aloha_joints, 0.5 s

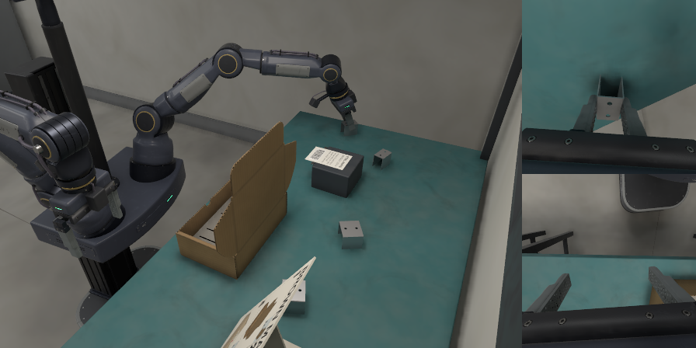R joints -3 -5 -10 94 -21 88 -8, 341 -359 157, 0 0 -100, 0 100 0, 110. L joints 9 49 -15 40 -15 64 20, 678 457 37, 30 22 -93, -58 81 0, 31. Torso joints 424. Base. Camera 903 -762 724, -34 73 -59, 92 40 -4
[0.149, 0.855, -0.269, 0.705, -0.256, 1.125, 0.342, 0.28, -0.047, -0.088, -0.182, 1.643, -0.362, 1.539, -0.132, 1.00, 0.424, 0.000, 0.000, 0.000]

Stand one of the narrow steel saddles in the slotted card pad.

[0.122, 0.801, -0.274, 0.730, -0.263, 1.159, 0.344, 0.00, -0.047, -0.089, -0.182, 1.644, -0.362, 1.538, -0.132, 1.00, 0.424, 0.000, 0.000, 0.000]
